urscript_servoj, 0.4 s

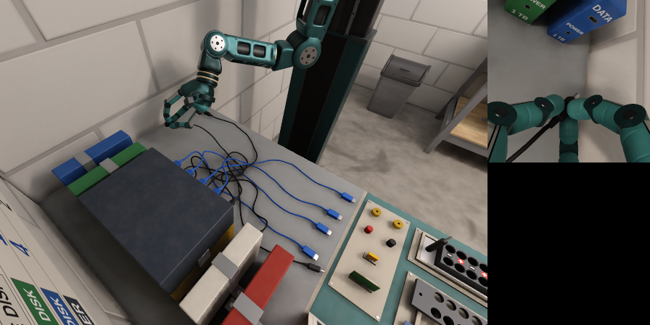R joints 39 1 103 34 -80 46, 469 -239 97, 58 -48 -65, -30 -88 38, 7, tips 0 -14 152, 7 4 149, -13 7 152. Torso joints 752. Base. Camera 779 236 542, -53 -36 -77, -59 81 3
servoj([0.6843, 0.0116, 1.8019, 0.6007, -1.3887, 0.8052])
rq_move(242)
set_thumb([0.000, -0.014, 0.152])
set_index([0.007, 0.004, 0.149])
set_middle([-0.013, 0.007, 0.152])
set_torso([0.752])
set_base([0.000, 0.000, 0.0000])

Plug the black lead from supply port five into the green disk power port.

servoj([0.6985, 0.1700, 1.5690, 0.7244, -1.6078, 0.4046])
rq_move(255)
set_thumb([0.000, -0.009, 0.149])
set_index([0.005, 0.003, 0.148])
set_middle([-0.006, 0.003, 0.148])
